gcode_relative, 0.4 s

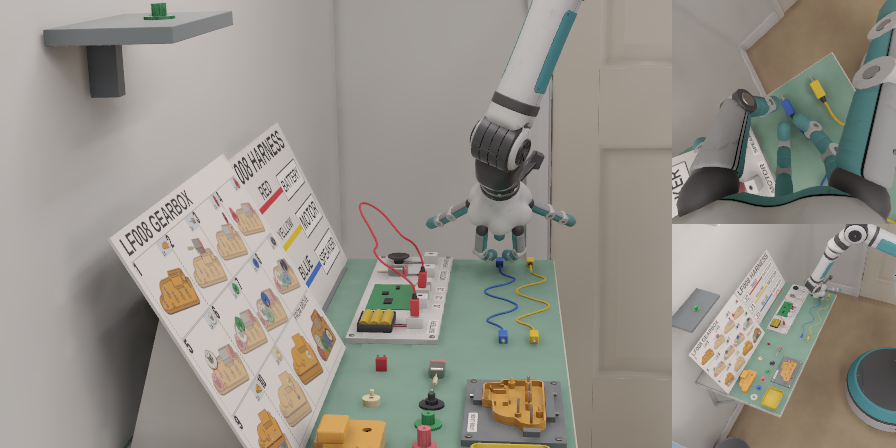R 528 -234 41, -18 -61 -78, 21 75 -63, 24, tips 0 -20 146, 113 -36 129, 12 16 147, -12 16 146, -109 -35 132. Camera 1033 1455 521, -14 -96 -24, -99 15 -4

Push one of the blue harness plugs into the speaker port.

G91 G1 X-0.6 Y0.2 Z-15.9 A0.0 B0.0 C0.0 S24.0
